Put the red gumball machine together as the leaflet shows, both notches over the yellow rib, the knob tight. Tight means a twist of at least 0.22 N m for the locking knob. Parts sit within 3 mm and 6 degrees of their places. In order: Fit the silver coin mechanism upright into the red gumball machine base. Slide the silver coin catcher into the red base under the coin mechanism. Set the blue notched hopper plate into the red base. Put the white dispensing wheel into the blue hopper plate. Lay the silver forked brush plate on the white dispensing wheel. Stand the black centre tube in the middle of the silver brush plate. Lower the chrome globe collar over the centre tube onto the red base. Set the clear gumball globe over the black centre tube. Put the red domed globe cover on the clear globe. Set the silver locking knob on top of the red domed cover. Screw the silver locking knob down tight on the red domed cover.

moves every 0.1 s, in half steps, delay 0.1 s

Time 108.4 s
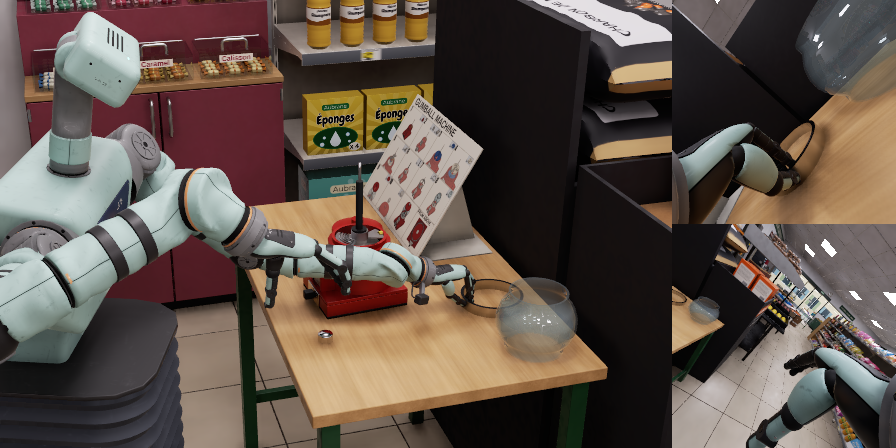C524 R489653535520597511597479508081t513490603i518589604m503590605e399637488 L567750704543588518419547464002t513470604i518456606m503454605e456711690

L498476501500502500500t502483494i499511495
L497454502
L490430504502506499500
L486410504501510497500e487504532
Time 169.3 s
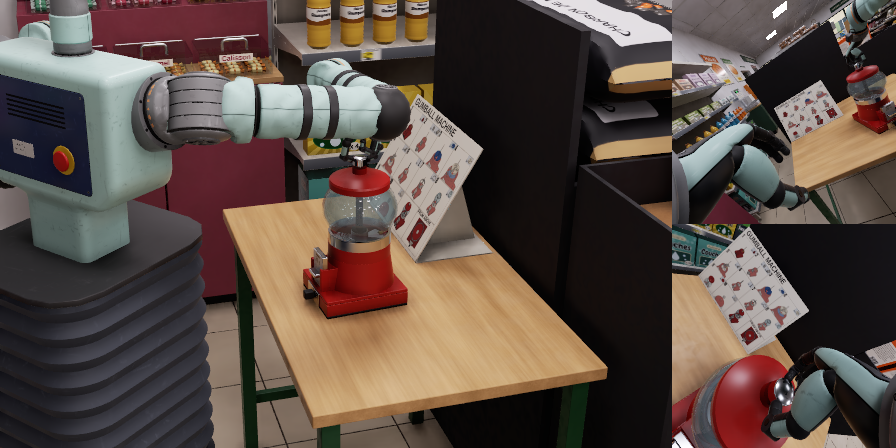C524 R511679720489599492583514555018t514518591i514561592m506538553e518626640 L380662774535593490417526451044t512489605i518433605m503432605e331682722

R501498497501394502500i500501500m500499503
R499498498501394502500i500501500m500500505
R500498500500394500500m500500505
R500496500500394500500m500500505
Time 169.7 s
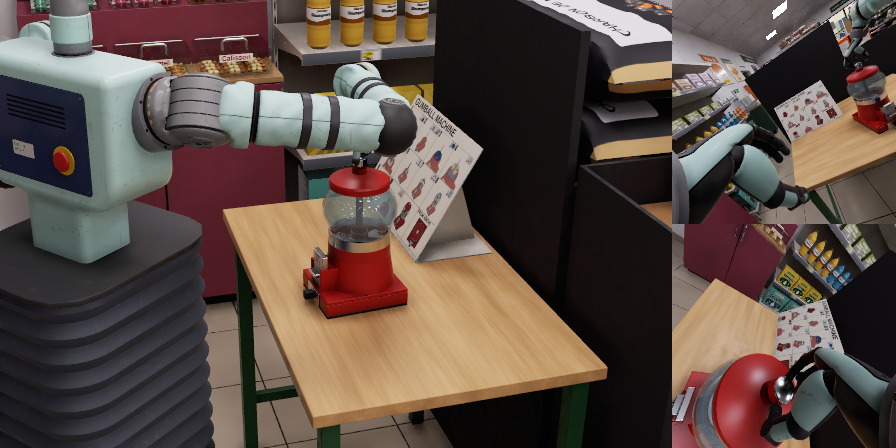C524 R512679719499599486518514597021t513516590i514562591m506537556e520629630 L380662774534593490417526451044t512489605i518433605m503432605e331682722

R497498499499396503500m500500504
R497498499499396503500m500499504
R499496498500394500500
R497496499500394500500
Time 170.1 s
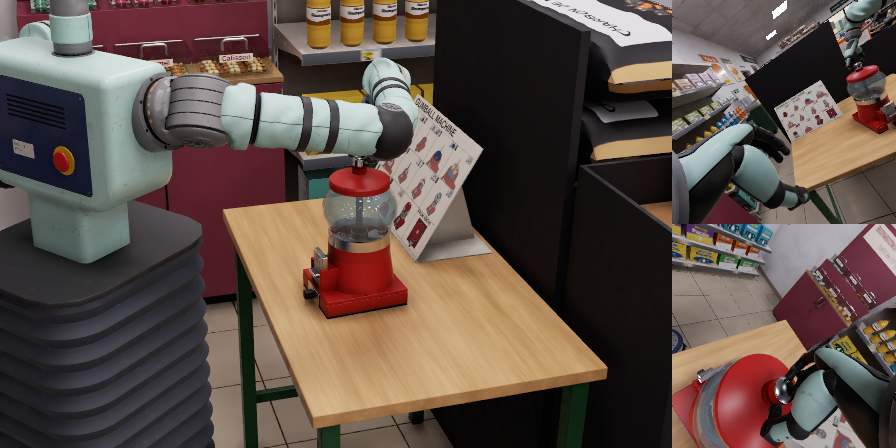C524 R512679720509599488443515581021t513516590i514563591m506537561e519632634 L380662774534593490417526451044t512489605i518433605m503432605e331682722

R497498499500396500500
R497496499500396500500
R496496498499394498500
R496498498499394498500
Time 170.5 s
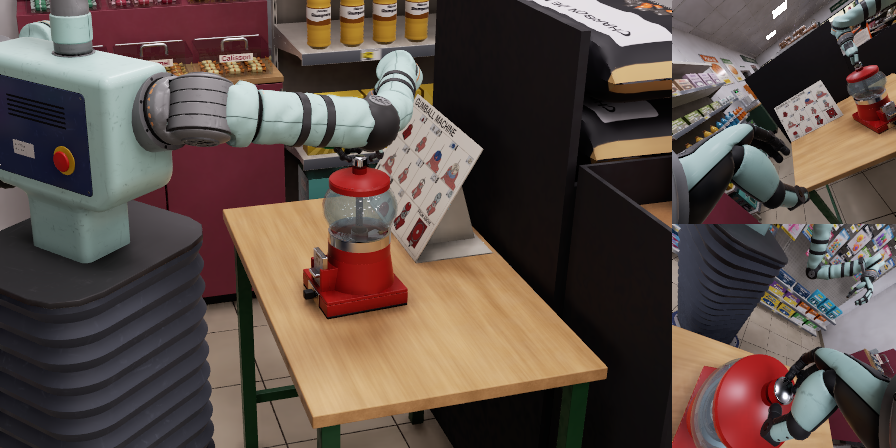C524 R512679720513599499402513516021t513516590i514563591m506536562e514633647 L380662774534593490417525451044t512489605i518433605m503432605e331682722

R498498497498396497500
R498496497498396497500
R500496496498402497500
R501496497498438497500
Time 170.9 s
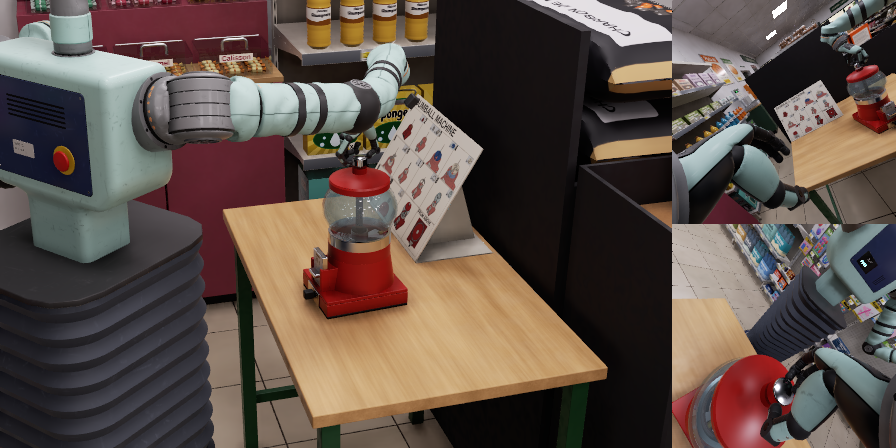C524 R511679720510599509420514442021t513516590i514563591m506536562e507631662 L380662774534593490417525451044t512489605i518433605m503432605e331682722

hold
hold
hold
hold
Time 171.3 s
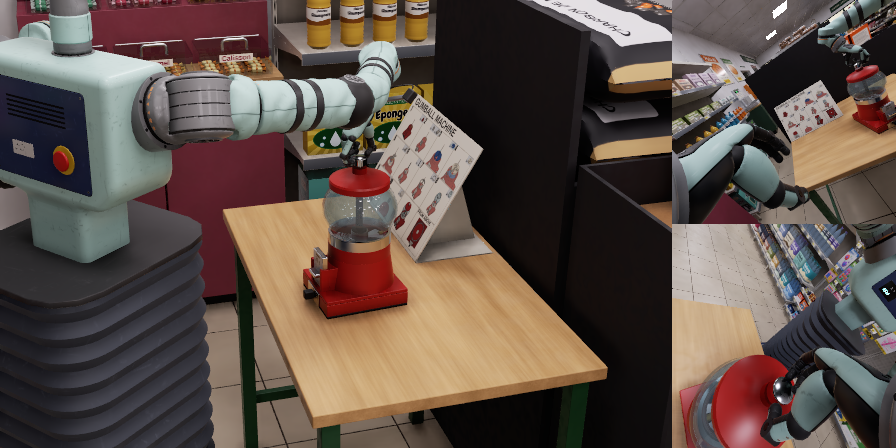C524 R511679721510599510432514428021t513516590i514563591m506536562e504630665 L380662774534593490417526451044t512489605i518433605m503432605e330682722

hold
R499498494
hold
hold
hold
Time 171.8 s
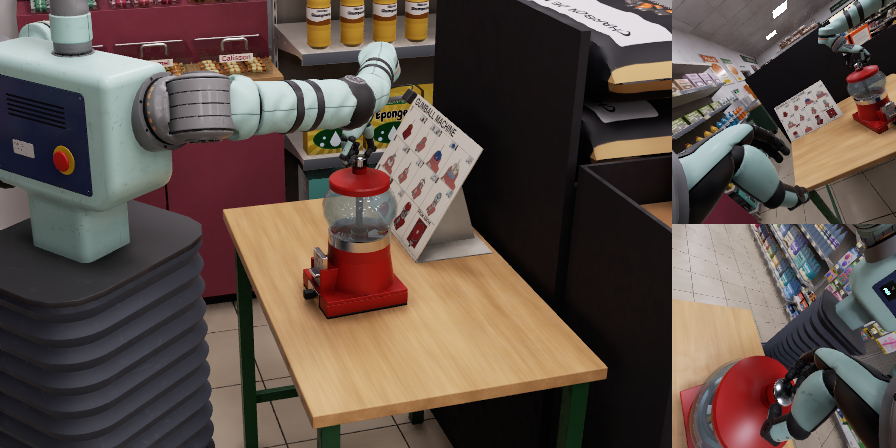C524 R511679720510599510432514428021t513516590i514563591m506536562e505630665 L380662774534593490417526451044t512489605i518433605m503432605e331682722

R501500497500504500500t501505500i501495500
R501502497500508500500
R501502497500510500500
R501500497502518499500t500499500i499500500
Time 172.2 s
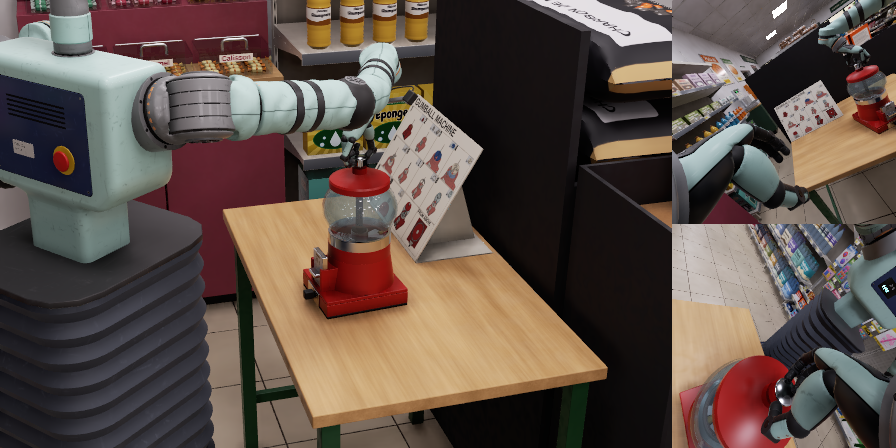C524 R512680720510599509429514430017t514519591i514559591m506536562e505630665 L380662774534593490417526451044t512489605i518433605m503432605e331682722

R501498497502552499500t500506498i500493497m500500499
R501498497501586502500t501514495i502486494m500500497
R501498497501600502500t502519492i504482490
R502498496500604500500t502517493i504483491m500500497
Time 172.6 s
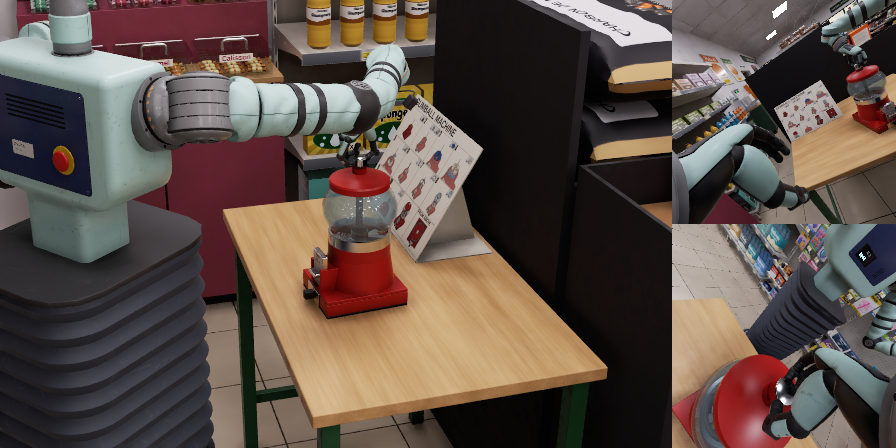C524 R512680720514599505409515461014t514520590i514558591m506536561e508631660 L380663774535593490417526451044t512489605i518433605m503432605e331682722

R502498496500604500500i502482492m500500497
R501498494503604501500t504515494i497484493
R502498492503604501500t504514495i495485494m500500497
R503498493502604499500t504513495i497486494
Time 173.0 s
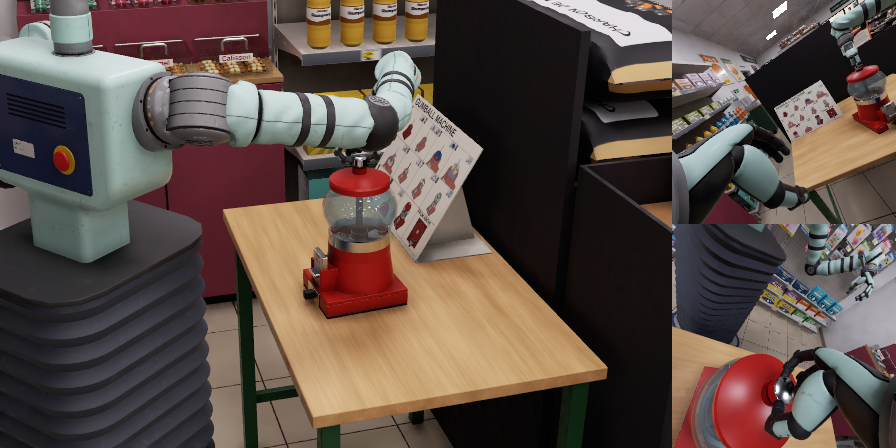C524 R512680720514599494408515537013t512521590i519557591m506536557e515634645 L380663774535593490417526451044t512489605i518433605m503432605e330682722

R502500496502604499500t503510496i500487494m500500497
R502500496503604501500t501508497i502489495
R503500493503604501500t500506497i502491496m500501498
R503498493500604500500t499505498i501492497
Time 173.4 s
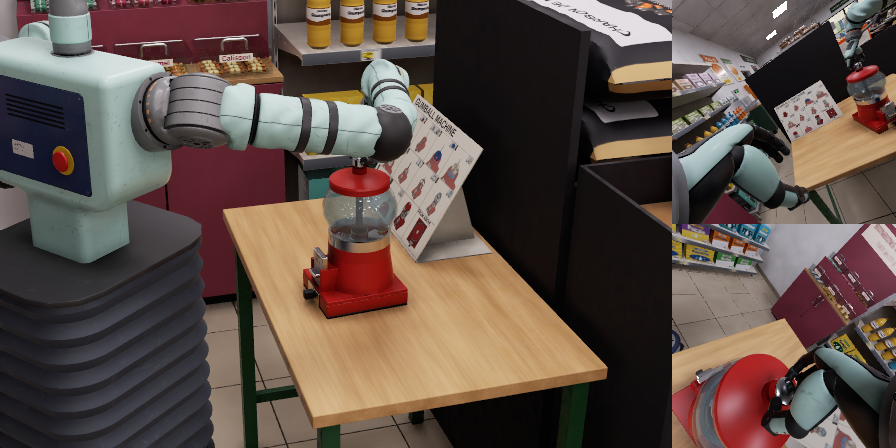C524 R512680720506599487462514591013t516521590i514558592m506536554e519632632 L380662774535593490417526451044t512489605i518433605m503432605e331682722

R501498494500602500500i501492497m500501499
R501498494503604501500
R501498494502606499500
R500498493500604500500
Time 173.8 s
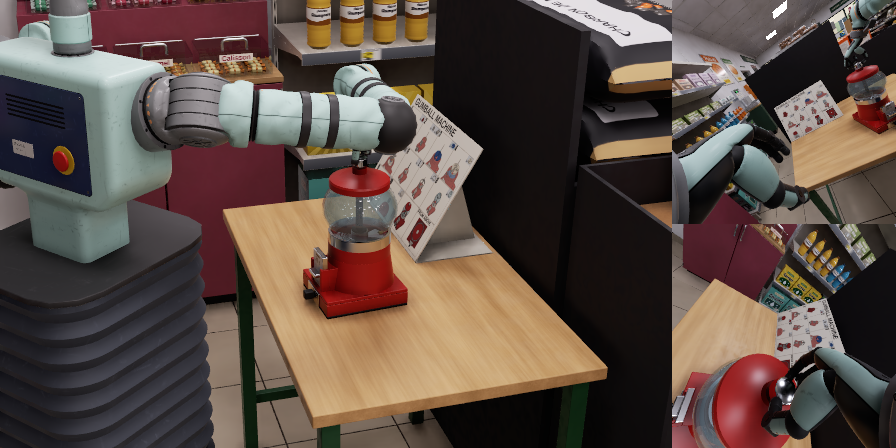C524 R511680720495599487537514592014t516521590i514558592m506538553e520628631 L380663774534593490417526451044t512489605i518433605m503432605e331682722

R500498493500604500500
R500498493500604500500
R499498494500604500500
R499496494499596498500
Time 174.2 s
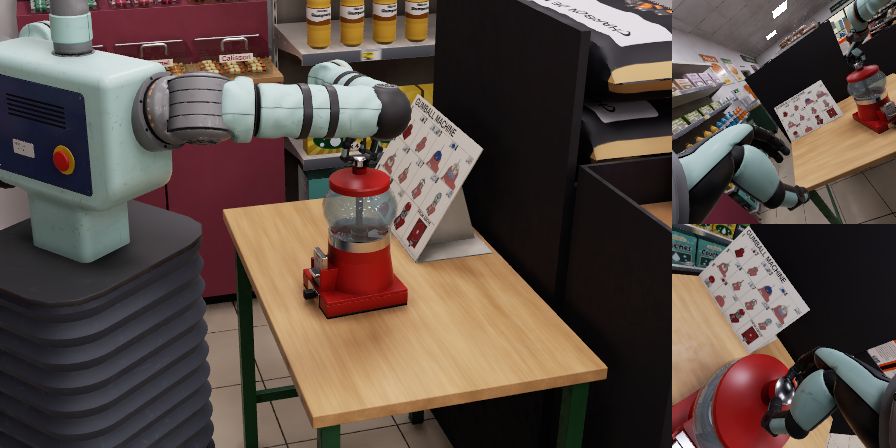C524 R511680720487599495592514537014t516521590i514558591m506538553e518625641 L380663774534593490417525451044t512489605i518433605m503432605e331682722

R500496496499560498500t498506498i502491496
R500496496
Rt498505498i501493497
Rt498504499
